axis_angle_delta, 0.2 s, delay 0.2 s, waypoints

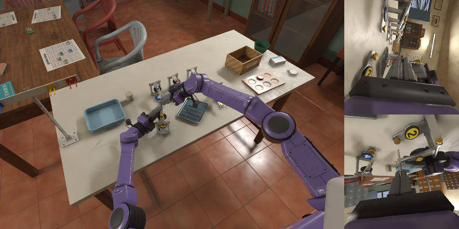R 765 -17 137, 45 62 -65, -82 57 -1, 5. L 766 16 85, 50 -87 1, -1 1 100, 6. Camera 166 177 786, 60 -23 -77, -41 -91 -4

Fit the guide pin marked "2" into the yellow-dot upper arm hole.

right position: 0.0 0.0 -2.8; rotation: 0.82 0.57 -0.09 0.5; gripper: 0.0
left position: 0.0 0.0 0.0; rotation: 0.66 -0.56 0.50 0.8; gripper: 0.0
